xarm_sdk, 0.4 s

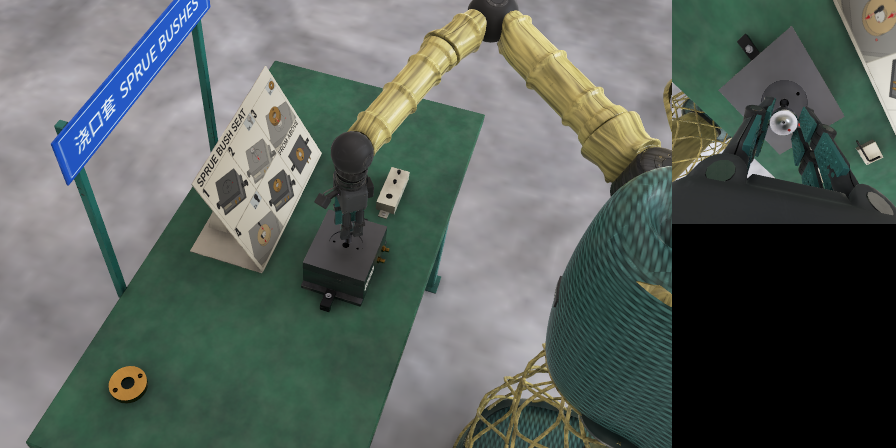R 658 -118 159, 0 0 -100, 57 -82 0, 34. Camera 392 901 1477, 17 -60 -78, -95 -31 2
arm.set_servo_cartesian([658.4, -118.3, 159.4, 180.0, 0.3, 34.7])
arm.set_gripper_position(257)

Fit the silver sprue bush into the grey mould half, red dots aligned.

arm.set_servo_cartesian([661.8, -115.2, 144.1, 179.9, 0.1, 34.7])
arm.set_gripper_position(185)
